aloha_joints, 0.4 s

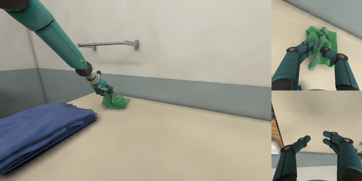R joints 83 76 -77 126 80 -60 -49, 426 -170 963, 29 25 -92, -53 85 7, 34, tips 0 -26 146, 12 25 147, -12 25 146. L joints 95 65 -145 64 -43 -2 -63, 628 574 867, 68 19 -71, 44 -88 19, 4, tips 0 11 143, 12 -10 145, -12 -11 145. Torso joints 486. Base. Head 34 17. Camera 185 53 1088, 79 54 -30, 56 -83 0
[1.663, 1.138, -2.534, 1.112, -0.758, -0.028, -1.106, 0.03, 0.000, 0.011, 0.143, 0.012, -0.010, 0.145, -0.012, -0.011, 0.145, 1.456, 1.319, -1.342, 2.199, 1.394, -1.044, -0.848, 0.27, 0.000, -0.026, 0.146, 0.012, 0.025, 0.147, -0.012, 0.025, 0.146, 0.486, 0.000, 0.000, 0.000, 0.600, 0.302]

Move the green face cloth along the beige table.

[1.809, 1.200, -2.588, 1.221, -0.734, 0.034, -0.990, 0.00, 0.000, -0.012, 0.130, 0.012, 0.008, 0.137, -0.012, 0.007, 0.137, 1.456, 1.319, -1.342, 2.200, 1.394, -1.044, -0.847, 0.27, 0.000, -0.026, 0.146, 0.012, 0.024, 0.147, -0.012, 0.024, 0.146, 0.486, 0.000, 0.000, 0.000, 0.598, 0.303]
